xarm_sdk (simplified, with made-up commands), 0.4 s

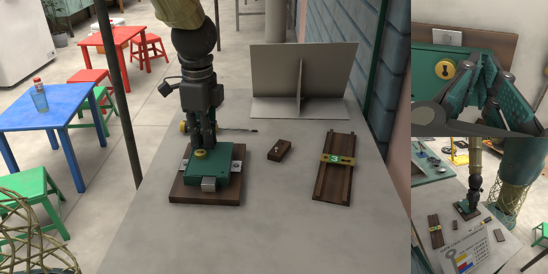R 668 -20 860, 0 1 -100, 43 90 1, 8. Camera 638 -699 1276, 4 85 -52, 99 -10 -8
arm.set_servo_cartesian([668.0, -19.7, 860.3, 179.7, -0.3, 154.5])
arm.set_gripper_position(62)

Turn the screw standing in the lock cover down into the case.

arm.set_servo_cartesian([666.8, -21.3, 860.2, 180.4, -0.2, 139.1])
arm.set_gripper_position(0)
